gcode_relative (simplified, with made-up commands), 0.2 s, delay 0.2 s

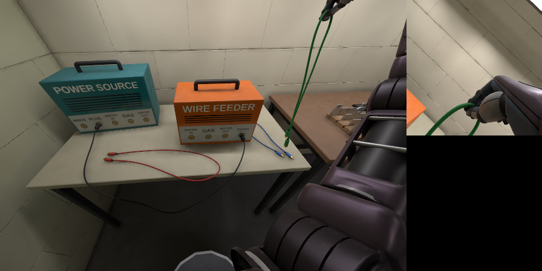R 424 -600 1344, 46 -16 -87, 83 -26 49, 0, tips 13 38 104, 20 39 105, 4 37 105, -9 36 47, -18 35 42. Base. Head -28 43. Camera 124 -42 1360, 65 -34 -68, -46 -89 0

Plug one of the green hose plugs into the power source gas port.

G91 G1 X-4.7 Y24.9 Z3.1 A-1.0 B-2.4 C1.8 S0.0
